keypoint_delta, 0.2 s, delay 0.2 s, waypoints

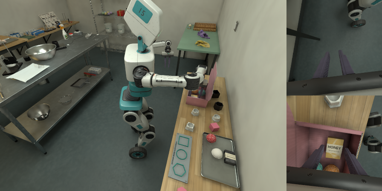R 421 800 919, 0 100 0, -94 0 33, 66. L 257 823 1478, 0 98 -21, -100 -1 -2, 30. Base. Camera 852, -2 65 76, 100 3 0

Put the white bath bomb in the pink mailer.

R491440470509500495487500505 L500500499500501501500501502 B500500500
